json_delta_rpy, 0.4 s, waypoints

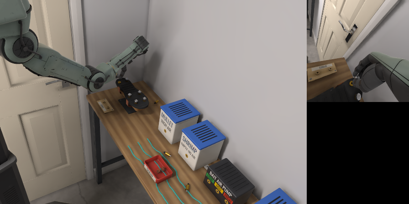R 680 106 154, 4 1 -100, -21 98 0, 8, tips 20 43 148, 31 68 149, 8 73 150, -13 52 68. Base. Camera -297 -788 1014, 66 43 -62, 60 -79 9

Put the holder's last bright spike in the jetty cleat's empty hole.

{"arm": {"position": {"x": 11.3, "y": -1.7, "z": -9.1}, "rotation": {"roll": -0.4, "pitch": 2.3, "yaw": 6.2}, "grip": 0.00, "thumb": {"thumb_x": 0.1, "thumb_y": 12.1, "thumb_z": -4.1}, "index": {"index_x": -1.4, "index_y": -5.7, "index_z": -2.1}, "middle": {"middle_x": -0.2, "middle_y": -7.4, "middle_z": -3.2}, "ring": {"ring_x": 0.0, "ring_y": -1.7, "ring_z": 0.4}}}
